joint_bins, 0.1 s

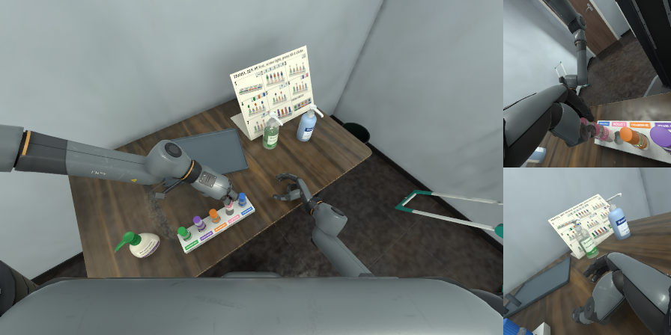R joints -15 24 -28 85 -37 16 123, 468 -103 55, 24 88 -40, 97 -26 1, 62, tips 17 7 123, 27 86 125, 6 86 125, -13 40 67. L joints 77 70 -121 114 -23 23 55, 377 89 151, 12 -17 -98, 35 93 -12, 10, tips 17 -34 123, 24 -55 123, 6 -66 124, -14 -43 56. Torso joints 736. Base. Head 0 57. Camera 119 1 727, 55 0 -84, 0 -100 0

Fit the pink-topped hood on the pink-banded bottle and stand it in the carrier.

128 128 128 128 128 128 128 165 128 128 128 128 128 128 128 128 128 128 128 128 125 127 129 127 128 128 126 0 128 129 128 128 127 128 128 128 128 128 128 128 128 128 128 128 128 128
